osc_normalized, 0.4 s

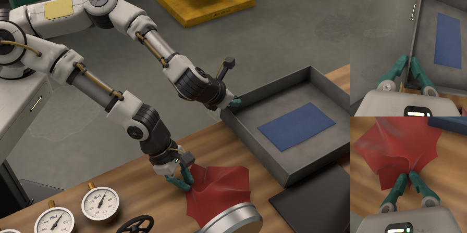R 612 -27 16, 56 -13 -82, -20 -98 1, 4. L 680 246 51, 52 53 -67, 71 -70 0, 3. Camera 710 -485 757, -18 65 -73, 96 26 0

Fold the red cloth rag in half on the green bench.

[-0.020, 0.031, 0.009, 0.000, 0.000, 0.000, 1.00, -0.007, 0.015, 0.001, 0.000, 0.000, 0.000, 1.00]
